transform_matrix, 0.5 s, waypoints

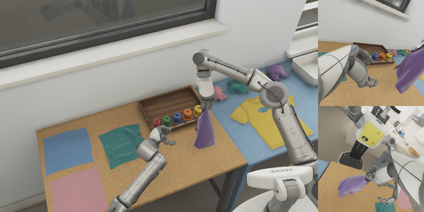R 609 -43 328, 0 1 -100, -96 28 0, 0, tips 18 48 134, 24 56 136, 8 49 134, -11 51 132. L 619 134 168, 0 -76 -65, -100 0 0, 56, tips 13 -15 134, 25 -87 135, 6 -87 136, -11 -87 132. Base. Camera -187 501 1338, 64 -24 -73, -37 -93 -2
right matrix: -0.280 -0.960 0.003 0.609 -0.960 0.280 0.009 -0.043 -0.010 -0.001 -1.000 0.328; gripper: 0.000; thumb: 0.018 0.048 0.134; index: 0.024 0.056 0.136; middle: 0.008 0.049 0.134; ring: -0.011 0.051 0.132
left matrix: 0.001 -1.000 0.004 0.619 -0.650 -0.004 -0.760 0.134 0.760 -0.002 -0.650 0.168; gripper: 0.056; thumb: 0.013 -0.015 0.134; index: 0.025 -0.087 0.135; middle: 0.006 -0.087 0.136; ring: -0.011 -0.087 0.132
base: 0.000 0.000 0.000

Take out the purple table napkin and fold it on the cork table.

right matrix: -0.275 -0.961 0.002 0.609 -0.961 0.275 0.006 -0.044 -0.006 0.000 -1.000 0.328; thumb: 0.022 0.080 0.117; index: 0.020 0.035 0.126; middle: 0.005 0.040 0.129
left matrix: 0.002 -1.000 0.003 0.619 -0.639 -0.003 -0.769 0.130 0.769 0.000 -0.639 0.167
